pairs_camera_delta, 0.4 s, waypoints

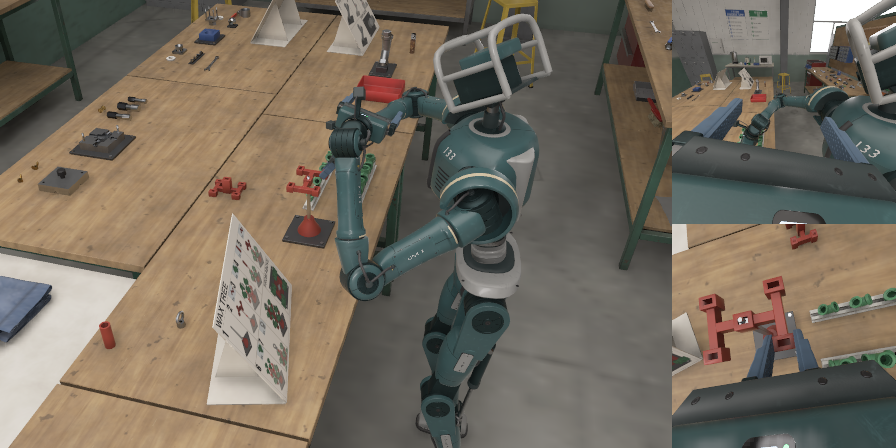R -33 -162 2016, -58 57 59, 25 -57 79, 27. L 93 -276 1537, 34 -50 80, 91 39 -14, 110. Base. Camera 1283, 1 -80 -60

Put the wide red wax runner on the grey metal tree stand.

R: position x=-2 y=+58 z=+45 rotation rx=+0.0 ry=+0.1 rz=+0.2 grip=-27 | L: position x=+0 y=+0 z=+0 | base forward=+0 left=+0 turn_left=+0.0
